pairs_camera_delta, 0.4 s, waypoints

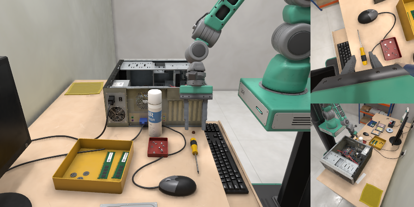R 141 82 810, -1 100 1, -100 -1 6, 48. Camera 497, -1 -90 -43

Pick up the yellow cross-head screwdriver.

position x=+1 y=+63 z=+32 rotation rx=-1.1 ry=-0.2 rz=+0.4
